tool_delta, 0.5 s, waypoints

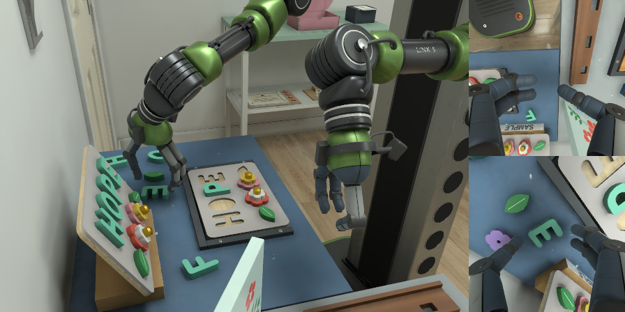R -163 463 714, 0 100 0, 92 0 -39, 70, tips 0 -44 146, 12 43 147, -12 43 146. L 152 386 481, 0 100 0, 11 0 -99, 27, tips 0 23 129, 12 -21 131, -12 -21 131. Base. Camera 1268, 0 50 87, 100 0 0

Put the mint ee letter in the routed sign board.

R498495527500499495500t500500500i500500500m500499500 L500500500500500500501t500500500i500500500m500500500
